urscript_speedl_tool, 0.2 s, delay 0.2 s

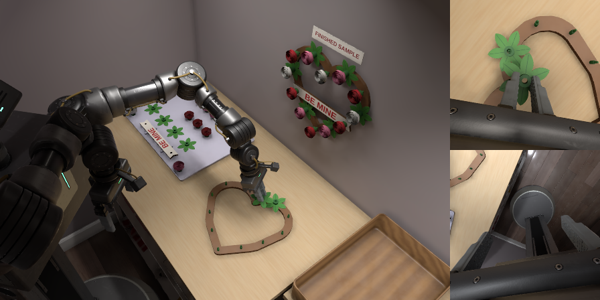R -272 772 548, 0 100 0, -22 0 -98, 110. L 110 1113 831, 31 94 -14, -42 0 -91, 19. Base. Camera 1190, -1 72 69, 100 2 0

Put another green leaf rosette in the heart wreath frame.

speedl(in_tool([0.000, 0.000, 0.000, 0.00, 0.00, 0.00]), a=5) # right
rq_move(0) # right
speedl(in_tool([0.171, 0.103, 0.087, -0.10, 0.01, 0.31]), a=5) # left
rq_move(255) # left
set_base([0.000, 0.000, 0.00])
